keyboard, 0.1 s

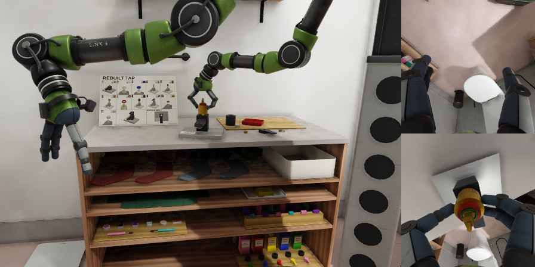R 12 218 1348, 0 100 -1, 93 0 -36, 41, tips 0 -29 129, 12 28 130, -12 30 131. L -293 215 595, 0 100 0, 81 0 -58, 126, tips 0 75 145, 12 -74 147, -12 -74 147. Base. Camera 344, 0 24 97, 100 -1 0

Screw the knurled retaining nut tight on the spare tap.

R> z5 thumb 0 -1 1 index 0 1 0 middle 0 1 1
